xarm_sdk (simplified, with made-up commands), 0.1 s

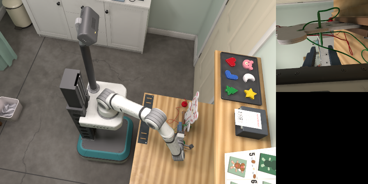R 572 -64 124, 5 98 -17, -1 -17 -99, 30. Base. Camera 239 -630 1615, 1 47 -89, 99 11 7
arm.set_servo_cartesian([572.4, -64.3, 123.6, -99.7, -0.1, -3.0])
arm.set_gripper_position(235)
base.move(0.0, 0.0, 0.0)

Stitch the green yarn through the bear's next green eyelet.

arm.set_servo_cartesian([576.9, -62.6, 122.5, -100.0, -0.4, -3.0])
base.move(0.1, 0.0, 0.0)
